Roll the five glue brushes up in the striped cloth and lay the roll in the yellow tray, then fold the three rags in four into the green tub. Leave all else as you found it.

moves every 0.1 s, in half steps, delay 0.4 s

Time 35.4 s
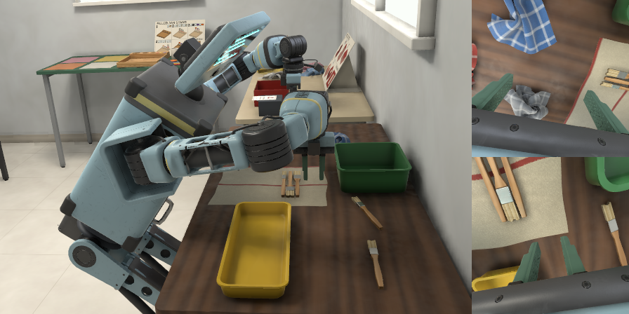C521 R547643569500600500599500489032e511592501 L544620673500600500489500401110e500591731

R525504406
R526508403
R526508403
R525510406500502500500e475510473
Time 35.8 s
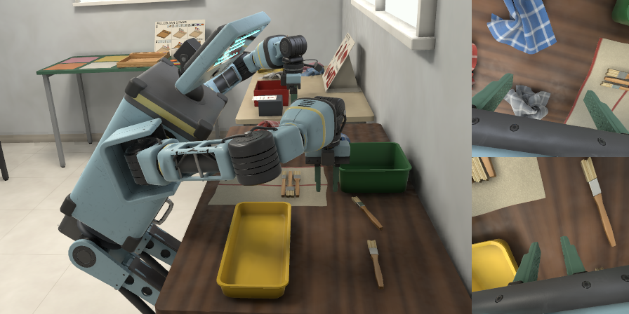C521 R553643548500600500599500489032e504593489 L544620673500600500489500401110e500591731

R525510406e478508478
R526510403e484506483
R526512403500502498500e489508486
R527510405500502498500e489506490
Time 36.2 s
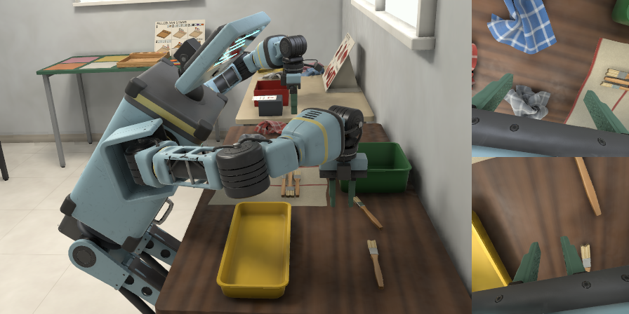C521 R559644527499600500599501488032e498596481 L544620673500600500489500401110e500591731

R523512408
R519508424
R514506447
R508504471498502500500
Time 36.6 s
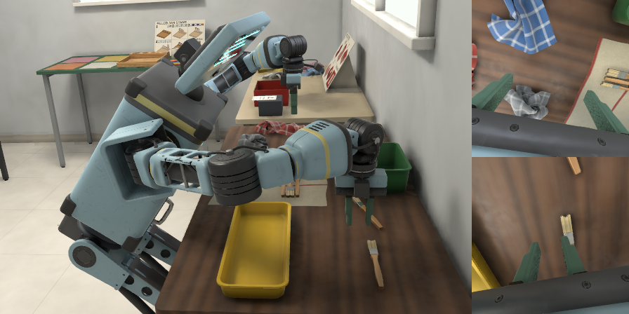C521 R565646506500600500599500487032e494598477 L544620673500600500489500401110e500591731

hold
hold
R500498502500500498500
hold
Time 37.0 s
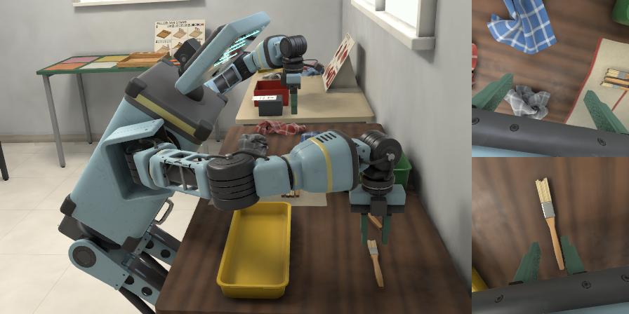C521 R569648490499600500599501486032e493600476 L544620673500600500489500401110e500591731

hold
R502524500
R502546500
R500556500
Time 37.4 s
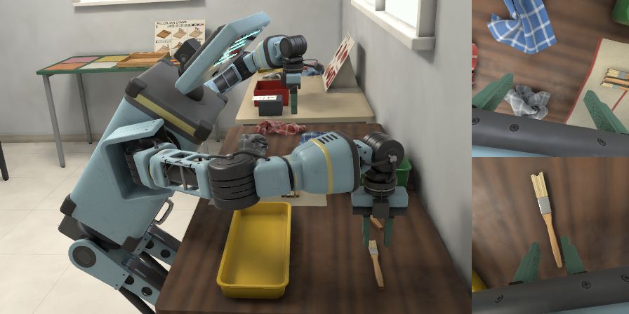C521 R569648488500600500599500485032e493600476 L544620673500600500489500401110e500591731

R500550500
R500532500
hold
hold
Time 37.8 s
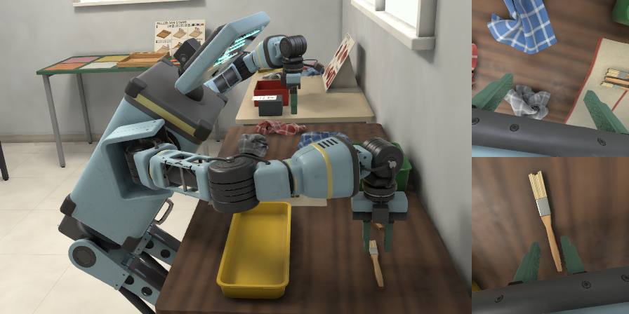C521 R569653488500600500599500485032e493602476 L544620673500600500489500401110e500591731

hold
R500502500
R500506500
R500508500e500498500
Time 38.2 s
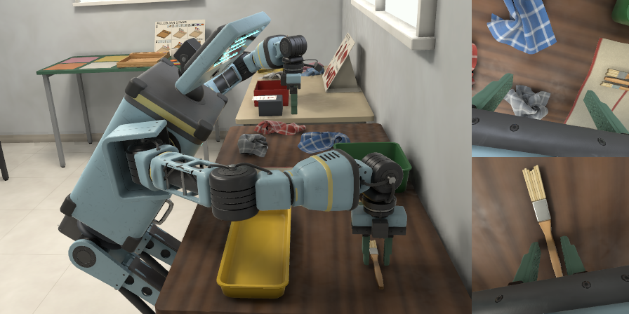C521 R569660488500600500599500485032e493605475 L544620673500600500489500401110e500591731

R502508500e498498500
R502508500
R500510500502500500500
R500508500
R500500500500500500500
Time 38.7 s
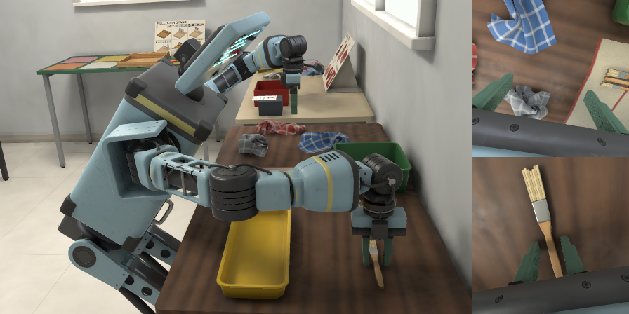C521 R569661488500600500599500485032e493605475 L544620673500600500489500401110e500591731

hold
hold
hold
hold
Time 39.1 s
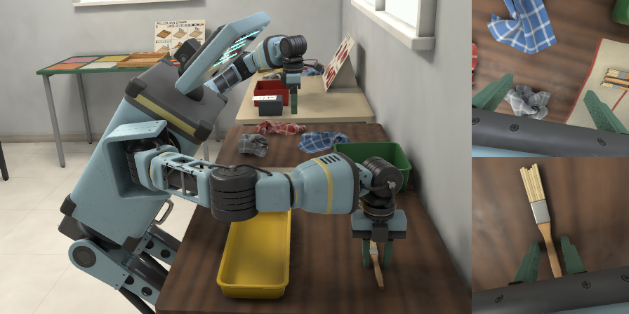C521 R569662488500600501599500485032e493606475 L544620673500600500489500401110e500591731

hold
R500500500500500500493
hold
R500498500500500500493
R500498500500500500493
R500498500500500500493
R500500500500500500493
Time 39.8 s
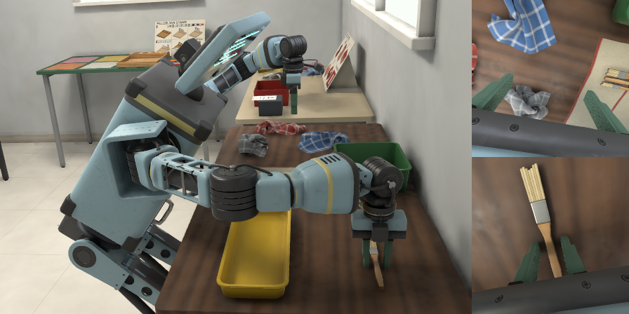C521 R569662488500600500599500485028e493606475 L544620673500600500489500401110e500591731

R500500500500500500494
hold
R500500500500500500495
hold
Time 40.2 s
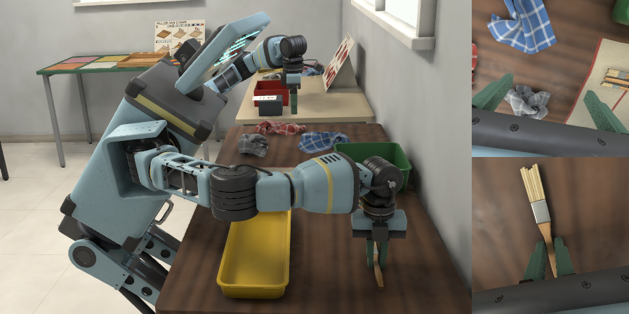C521 R569662488500600500599500485014e493606475 L544620673500600500489500401110e500591731

hold
R498480500
R495456503
R490434517500498500500
R486426534
R479442560
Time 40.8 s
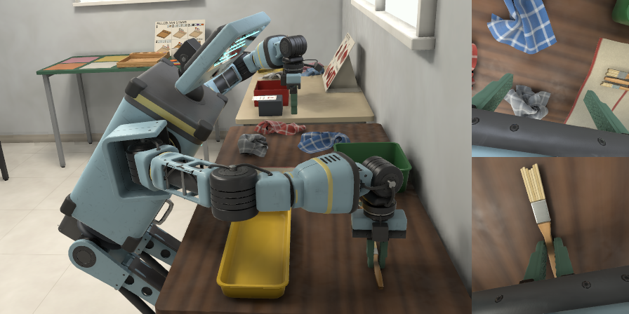C521 R569662488500600500599500485013e493606475 L544620673500600500489500401110e500591731

R474470582e500480500
R473488593e504486507
R474492597500498500500e509488510
R472498597
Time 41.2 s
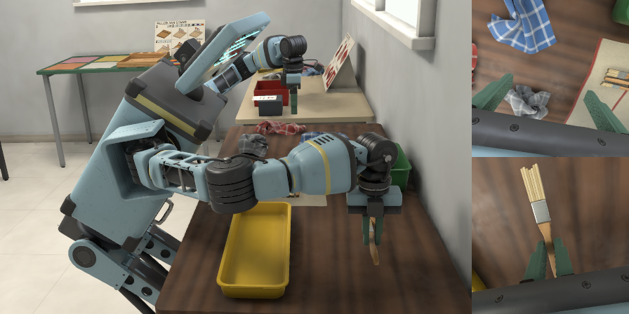C521 R567648494500600500599500486013e492601475 L544620673500600500489500401110e500591731

R474496597
R474498597
R474498597e525488527
R474496597
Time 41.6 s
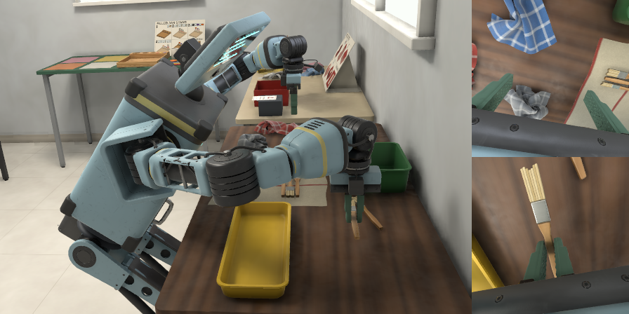C521 R561645514500600499599499487013e493598476 L544620673500600500489500401110e500591731

R474496597
R473498595
R474498597502498501500e533488546
R473496595
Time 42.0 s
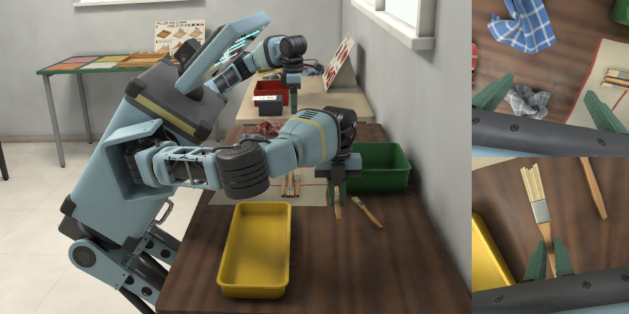C521 R555644535500600499599499487013e498596481 L544620673500600500489500401110e500591731

R473496595
R473496595
R473498595e532484564
R474496597
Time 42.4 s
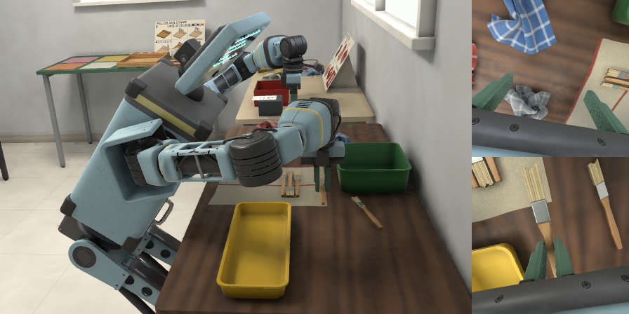C521 R549644555500600500599500488013e505594490 L544620673500600500489500401110e500591731

R474496597500498500500
R473500595
R475504592
R479522583
